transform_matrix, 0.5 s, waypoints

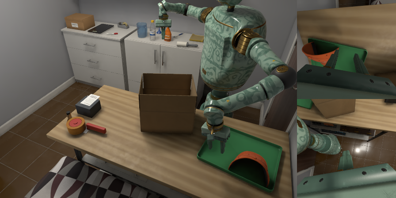R 356 -302 351, 10 42 -90, 97 -23 0, 0. L 319 580 152, -14 15 -98, 64 -74 -21, 47. Base. Camera 724 1164 919, -13 -79 -60, -98 18 -2
right matrix: 0.209 0.972 0.103 0.356 0.875 -0.233 0.423 -0.302 0.436 0.001 -0.900 0.351; gripper: 0.000
left matrix: 0.755 0.640 -0.145 0.319 0.656 -0.739 0.155 0.580 -0.008 -0.212 -0.977 0.152; gripper: 0.047
base: 0.000 0.000 0.000

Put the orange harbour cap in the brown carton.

right matrix: 0.210 0.972 0.103 0.355 0.876 -0.233 0.423 -0.302 0.435 0.002 -0.900 0.351
left matrix: 0.391 0.775 -0.496 0.160 0.905 -0.423 0.052 0.713 -0.169 -0.469 -0.867 0.171
